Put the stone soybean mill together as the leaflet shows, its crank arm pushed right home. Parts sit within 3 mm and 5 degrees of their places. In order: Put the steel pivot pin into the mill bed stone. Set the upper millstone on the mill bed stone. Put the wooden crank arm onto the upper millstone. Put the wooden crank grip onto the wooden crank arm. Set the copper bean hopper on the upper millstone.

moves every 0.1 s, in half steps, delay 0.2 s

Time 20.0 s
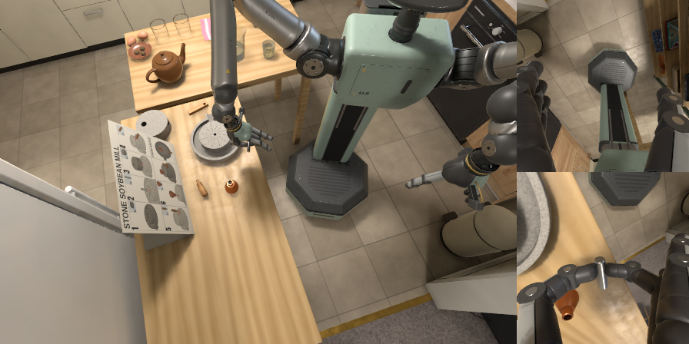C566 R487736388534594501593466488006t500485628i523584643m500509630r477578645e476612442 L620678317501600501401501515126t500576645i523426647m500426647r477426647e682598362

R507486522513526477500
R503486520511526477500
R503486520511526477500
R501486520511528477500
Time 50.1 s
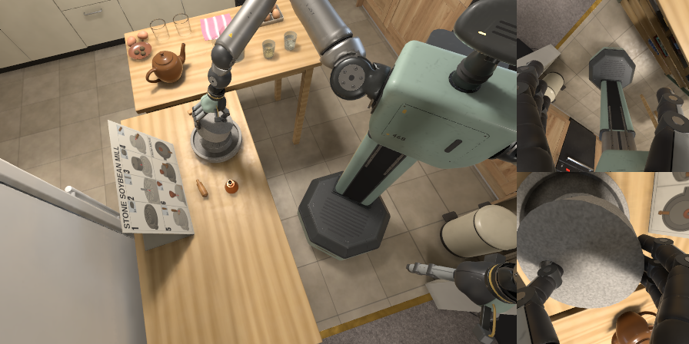C566 R447725408469595492410468472080t500446644i523546647m500544647r477546647e519612452 L598658255501600501412501548126t500576645i523426647m500426647r477426647e672578276

R500506494505500484500
R498508492505500480500
R498504494505498478500
R496500498507498480500
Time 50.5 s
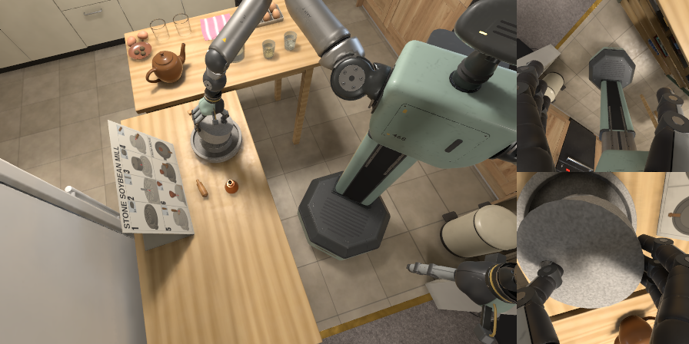C566 R447729407479598494407478471080t500446644i523546647m500544647r477546647e512614448 L598658255501600501412501548126t500576645i523426647m500426647r477426647e672578276

R496496500507500482500
R496496498507500480500
R496498498507500478500
R496500496507500480500
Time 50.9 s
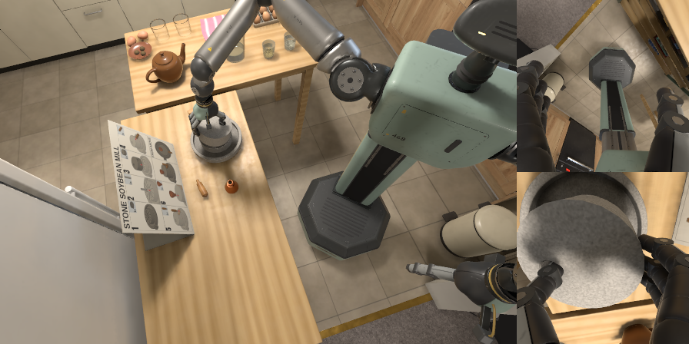C566 R445732406493600499405493470080t500446645i523546647m500544647r477546647e503619442 L598658255501600501412501548126t500576645i523426647m500426647r477426647e672578276

R498496498505500484500
R502492500503500488500
hold
R506484502
